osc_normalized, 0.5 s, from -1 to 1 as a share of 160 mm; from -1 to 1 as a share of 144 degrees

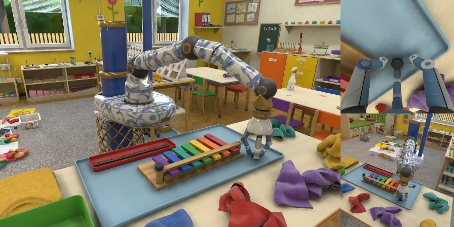R 674 98 23, 0 -1 -100, 100 3 0, 29, tips 0 -23 146, 20 12 146, -20 11 147. Base. Camera 1041 -669 466, -70 63 -34, 67 74 1

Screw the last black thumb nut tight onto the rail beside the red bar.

[0.000, 0.000, 0.000, 0.000, 0.000, 0.000, 0.87, 0.000, 0.036, -0.016, -0.042, -0.028, -0.022, 0.048, -0.025, -0.021, 0.000, 0.000, 0.000]
